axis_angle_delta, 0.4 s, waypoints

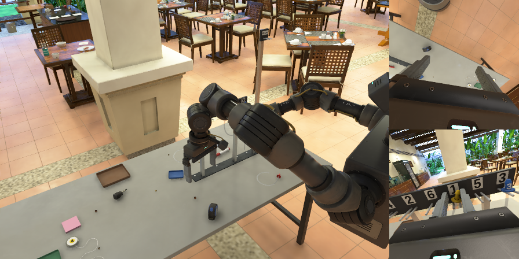R 826 -147 421, 95 -30 3, -30 -96 0, 30. L 509 405 522, 0 0 -100, 0 100 0, 110. Base. Camera -63 988 1194, 61 -60 -53, -72 -69 -4

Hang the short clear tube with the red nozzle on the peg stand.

right position: -8.4 1.5 0.4; rotation: 0.35 0.80 -0.50 1.5; gripper: 3.4
left position: 0.0 0.0 0.0
base: 0.0 0.0 0.0
